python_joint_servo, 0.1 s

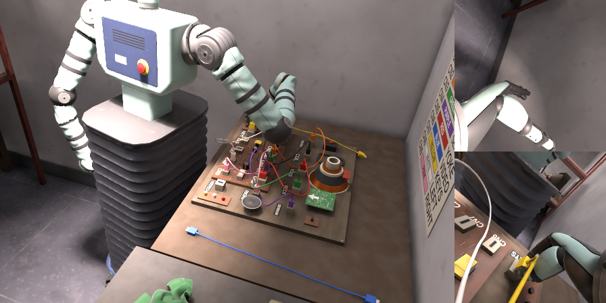R joints 6 45 -14 112 -135 114 73, 283 -246 873, -12 -1 -99, -22 98 2, 9, tips 13 24 105, 13 53 106, 6 37 55. L joints -35 15 -38 54 26 93 100, 53 303 710, 94 1 34, -27 -61 74, 81, tips 13 10 103, 18 -89 104, 3 -90 105. Torso joints 320. Base. Camera -846 -863 1613, 69 45 -56, 57 -82 4
right.servo_j([0.105, 0.783, -0.237, 1.954, -2.349, 1.993, 1.272])
right.gripper.move(0.009)
right.move_thumb(0.013, 0.024, 0.105)
right.move_index(0.013, 0.053, 0.106)
right.move_middle(0.006, 0.037, 0.055)
left.servo_j([-0.614, 0.270, -0.657, 0.950, 0.447, 1.625, 1.741])
left.gripper.move(0.081)
left.move_thumb(0.013, 0.010, 0.103)
left.move_index(0.018, -0.089, 0.104)
left.move_middle(0.003, -0.090, 0.105)
torso.move(0.320)
base.move(0.000, 0.000, 0.000)

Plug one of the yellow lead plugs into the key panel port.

right.servo_j([0.081, 0.781, -0.227, 1.996, -2.371, 1.956, 1.272])
right.gripper.move(0.001)
right.move_thumb(0.013, 0.033, 0.103)
right.move_index(0.014, 0.043, 0.103)
right.move_middle(0.006, 0.038, 0.054)
left.move_middle(0.003, -0.089, 0.105)
